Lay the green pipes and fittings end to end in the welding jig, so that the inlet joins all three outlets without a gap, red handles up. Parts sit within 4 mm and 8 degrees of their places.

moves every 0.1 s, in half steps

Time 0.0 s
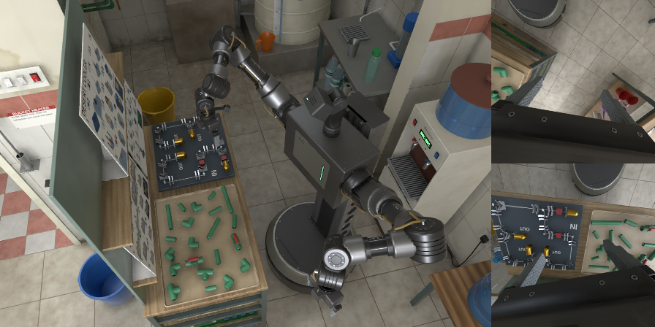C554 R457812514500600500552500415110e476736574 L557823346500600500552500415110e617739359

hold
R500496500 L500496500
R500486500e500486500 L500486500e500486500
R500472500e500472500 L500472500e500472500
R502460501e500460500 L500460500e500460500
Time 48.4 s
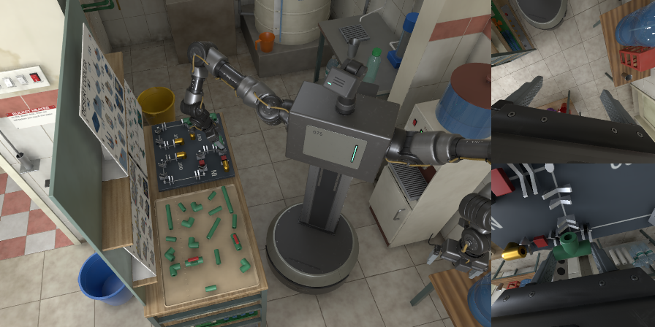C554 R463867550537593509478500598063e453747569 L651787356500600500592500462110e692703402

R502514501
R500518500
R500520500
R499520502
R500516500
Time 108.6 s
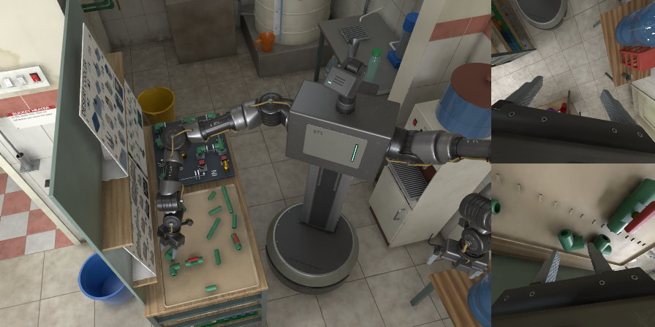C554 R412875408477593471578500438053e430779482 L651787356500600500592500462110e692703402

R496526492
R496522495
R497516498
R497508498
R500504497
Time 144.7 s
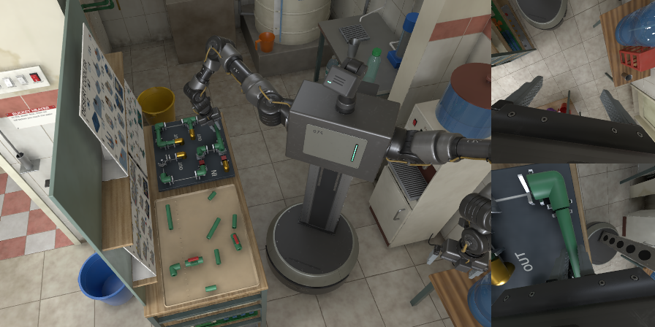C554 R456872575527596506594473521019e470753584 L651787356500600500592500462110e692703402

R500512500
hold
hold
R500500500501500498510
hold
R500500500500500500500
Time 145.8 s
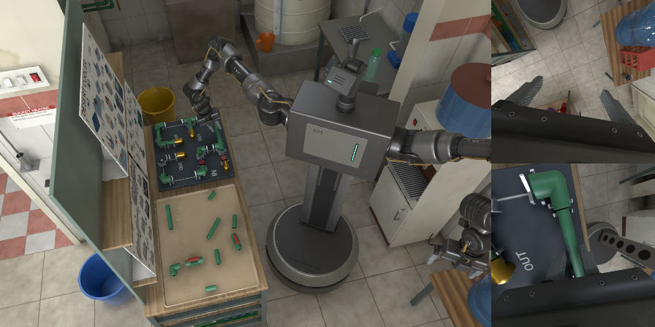C554 R455870575527596506594472521029e470753584 L651787356500600500592500462110e692702402

R485440484500502500500
R486444465499504502500
R492462447496508502506
R499482424495512504500
R502496410495514504500e494514501
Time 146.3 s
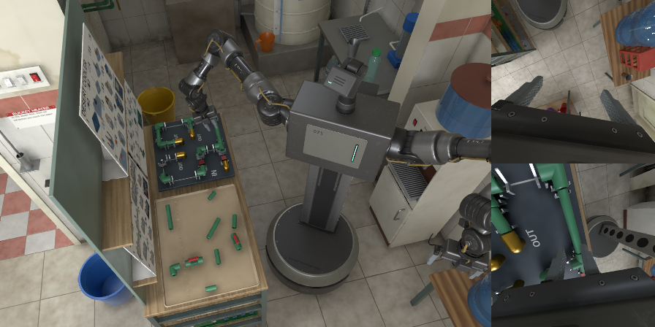C554 R452859564525597503595475516034e470746583 L651787356500600500592500462110e692703402

R503500398494514505500
R505500396494516505500
R505500392494516505500
R505500392494516505500e467530478
R505500392495516506500e462530474
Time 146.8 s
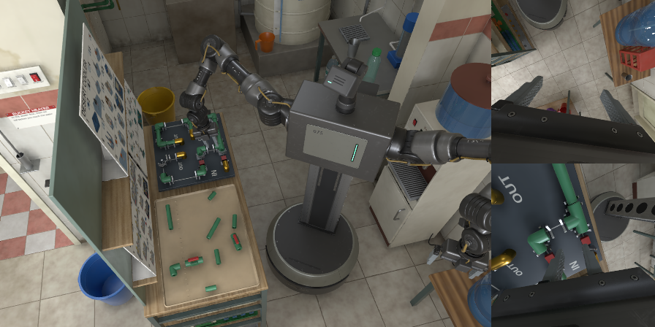C554 R453859536520598495598480504035e464752580 L651787356500600500592500462110e692703402

R506500395495516506500e457528468
R505500392494516505500e449524457
R504500394494514505500e445524449
R504500394495514506500e441526439
R504498394495516506500e439524428
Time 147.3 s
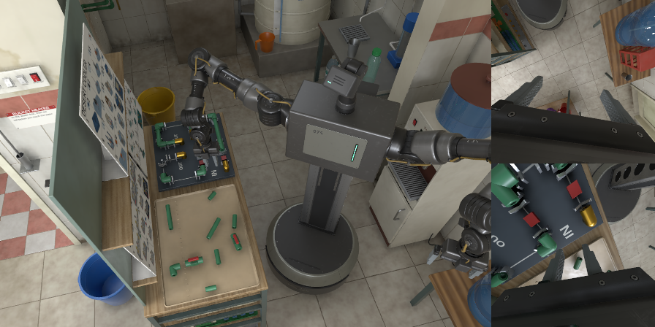C554 R454859510514598489599485492035e450759567 L651787356500600500592500462110e692703402

R507498393495516506500e438524419
R507500393495516506500e441522409
R504500394495516506500e444520401
R504500394497514508500e447522391
R506500395497514508500
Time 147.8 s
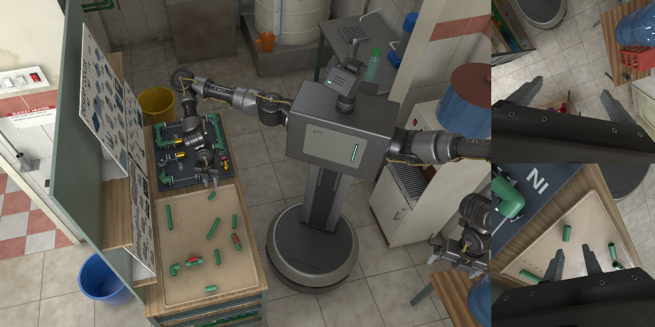C554 R455859478504599484597492477035e434765542 L651787356500600500592500462110e692703402

R507500393497516508500
R507506393497516508500
R506516395497514508500
R505530402497514508500
R504542414498512506500
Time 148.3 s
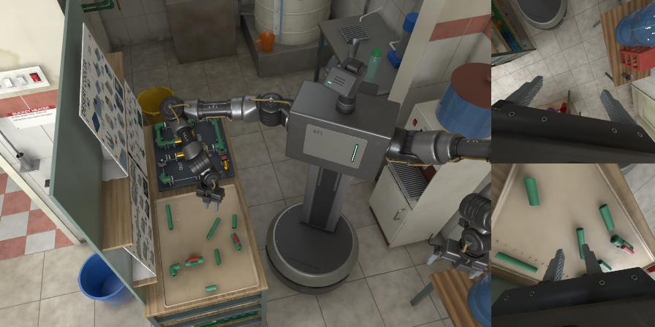C554 R456862450495598482593498463035e426771508 L651787356500600500592500462110e692703402

R503548435498510506500
R502546454
R499532477499502502500e505514469
R499520492e502504487
R500508500
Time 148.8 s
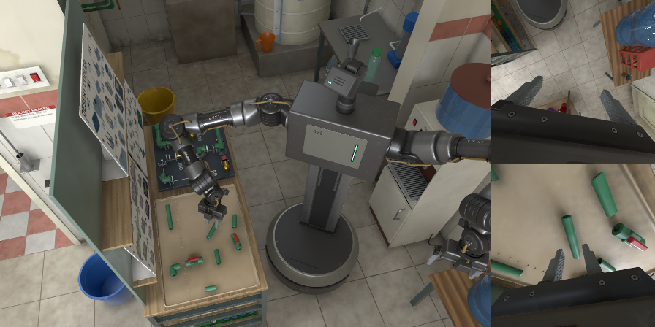C554 R456872439492598481591500459035e427776494 L651787356500600500592500462110e692703402

R502502501
hold
hold
R500510500500502500500
R500522500
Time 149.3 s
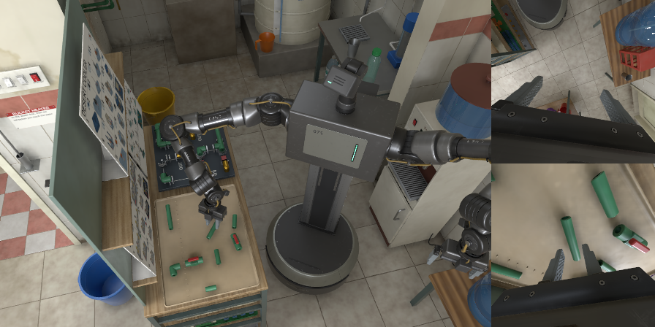C554 R457874439492598481591500458035e427777494 L651787356500600500592500462110e692703402

R500528500
R500530500
R502528501
R499522502
R499512502
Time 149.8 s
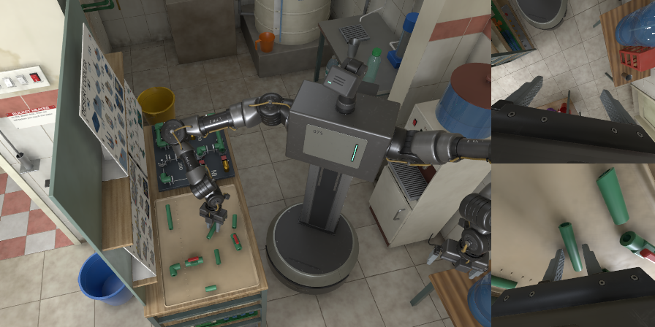C554 R457881439492598481591500458035e428781493 L651787356500600500592500462110e692703402

R500506500
hold
R500502500
R500500500499500502474
hold
